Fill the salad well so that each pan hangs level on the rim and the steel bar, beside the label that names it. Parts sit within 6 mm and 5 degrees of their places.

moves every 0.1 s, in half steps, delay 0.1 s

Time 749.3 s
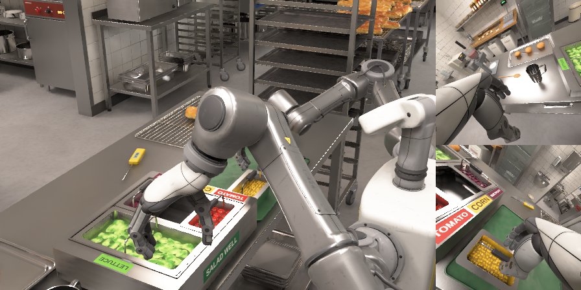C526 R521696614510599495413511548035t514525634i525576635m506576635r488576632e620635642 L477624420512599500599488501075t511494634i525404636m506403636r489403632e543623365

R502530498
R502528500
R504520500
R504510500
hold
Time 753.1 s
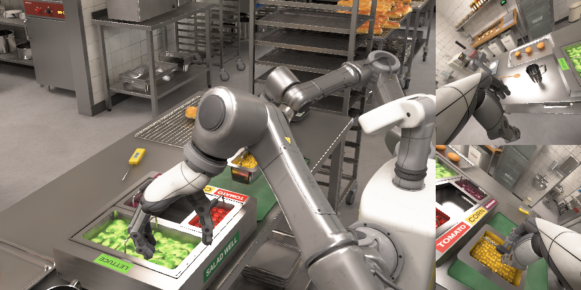C526 R521675614509599495413511548008t517540635i525565633m506565631r488576632e622626639 L478624420512599500599488501075t511494634i525404636m506403636r489403632e543623365

R450432457500500498500e427466481
R425472439e402478479
R412494428500498498500e390486474
R410498426e390490468
R414498428e395492462
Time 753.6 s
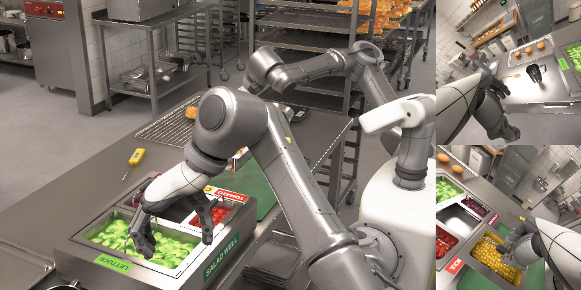C526 R506661602511599495413513547008t517540635i525565633m506565631r488576632e602618633 L477624420512599500599488501075t511494634i525404636m506403636r489403632e543623365

R416498428500500502500e398494457
R416498428498498502500e400496451
R414500430e405500445
R414502430e405504439
R416508432500500502500e411508438
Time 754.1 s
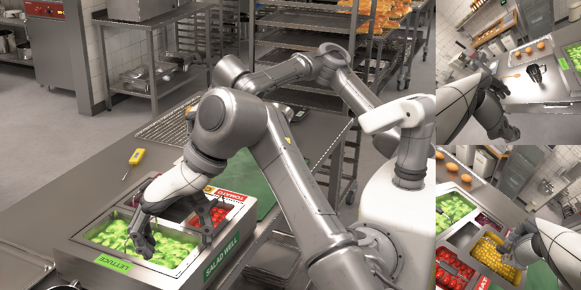C526 R482661583512599494412514546008t517540635i525565633m506564631r488576632e576616621 L477624420512599500599488501075t511494634i525404636m506403636r489403632e543623365

R431526443e426516449
R451546459500498502500e445528467
R476550480e467530485
R493542493e484524499
R502526500e494516503
